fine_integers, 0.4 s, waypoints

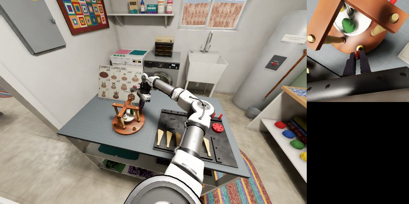R 758 221 922, -21 21 -95, 71 71 0, 11. Base. Camera 252 18 1440, 73 16 -66, 21 -98 0
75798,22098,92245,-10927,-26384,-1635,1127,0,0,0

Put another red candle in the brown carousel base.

75701,22802,92052,-10918,-26390,-1684,34,3,-1,0
